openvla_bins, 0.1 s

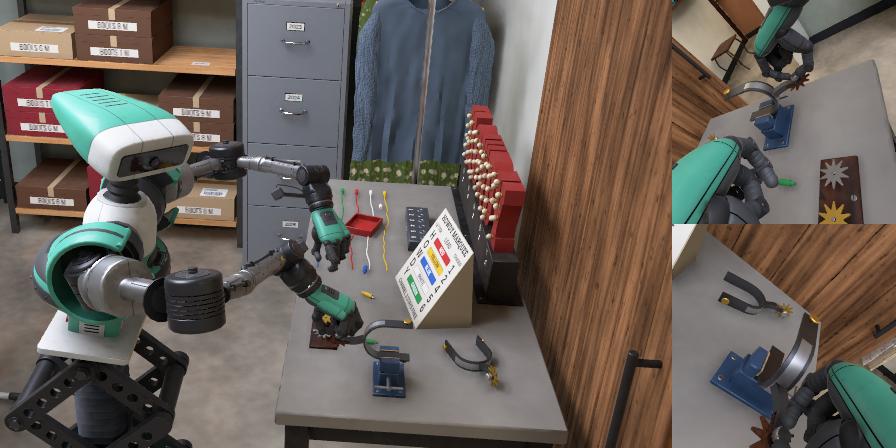R 6 241 1663, 3 91 41, 99 2 -10, 4, tips 18 33 106, 18 59 108, 7 45 63, -10 41 57, -22 41 52. L -27 103 1865, -4 92 40, -46 -37 81, 30, tips 16 -16 107, 16 -78 107, 6 -44 75, -10 -40 66, -22 -39 60. Base. Camera 1033, 5 -90 -42

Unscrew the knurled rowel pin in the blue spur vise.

128 128 128 129 97 114 0 128 128 128 128 128 128 128 128 128 128 128 128 128 128 128 128 128 128 128 128 128 80 128 128 128 128 128 128 128 128 128 128 128 128 128 128 128 128 128 128
